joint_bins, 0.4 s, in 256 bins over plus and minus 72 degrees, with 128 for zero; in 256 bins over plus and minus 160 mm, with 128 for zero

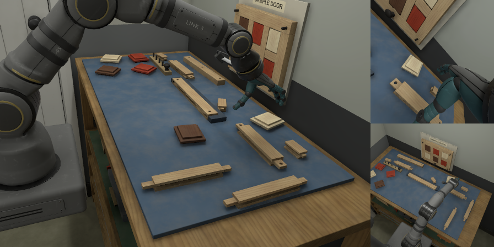R joints 7 33 2 78 3 32 -6, 639 -36 118, 0 0 -100, 100 -2 0, 81, tips 13 -29 92, 18 108 92, 3 108 93. Torso joints 525. Base. Camera 150 -642 482, 36 79 -49, 92 -39 6

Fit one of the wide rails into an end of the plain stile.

127 134 128 135 128 112 128 255 128 132 130 128 116 135 128 117 134 128 128 128 128
